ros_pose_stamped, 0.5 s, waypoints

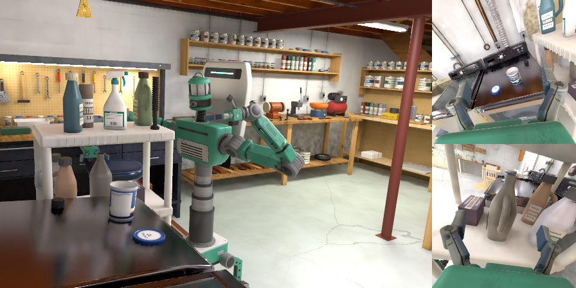R 661 -127 135, 20 97 -14, 98 -21 0, 116. L 412 511 426, 99 -13 -7, -14 -97 -19, 116. Base. Camera 1477 1678 629, -67 -72 -20, -74 67 5
right_pose: {position: {x: 0.6608, y: -0.1266, z: 0.1351}, orientation: {x: -0.585, y: -0.476, z: -0.510, w: 0.413}}
right_gripper: {position: 0.1160}
left_pose: {position: {x: 0.4123, y: 0.5111, z: 0.4264}, orientation: {x: -0.723, y: 0.117, z: -0.681, w: 0.018}}
left_gripper: {position: 0.1160}
base: {forward: 0.0000, left: 0.0000, turn_left: 0.000}

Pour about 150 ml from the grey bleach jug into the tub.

right_pose: {position: {x: 0.6689, y: -0.0984, z: 0.1058}, orientation: {x: -0.569, y: -0.462, z: -0.528, w: 0.430}}
left_pose: {position: {x: 0.4124, y: 0.5112, z: 0.4264}, orientation: {x: -0.722, y: 0.117, z: -0.681, w: 0.018}}
base: {forward: -0.0001, left: 0.0000, turn_left: 0.000}
